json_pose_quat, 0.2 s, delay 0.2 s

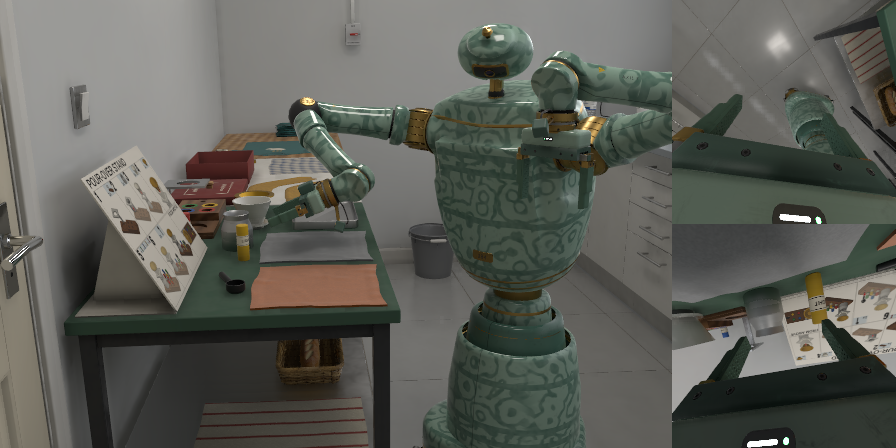R 546 -325 90, 67 -64 -38, 69 73 -1, 100. L 418 332 214, 0 0 -100, 0 -100 0, 110. Base. Camera 1515 977 492, -64 -72 -25, -74 67 -2
{"right": {"position": [0.546, -0.325, 0.090], "rotation": [0.518, 0.305, 0.772, -0.209], "gripper": 0.100}, "left": {"position": [0.418, 0.332, 0.214], "rotation": [0.000, 1.000, 0.000, 0.000], "gripper": 0.110}, "base": [0.000, 0.000, 0.000]}

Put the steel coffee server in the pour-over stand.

{"right": {"position": [0.560, -0.368, 0.071], "rotation": [0.512, 0.351, 0.745, -0.243]}}
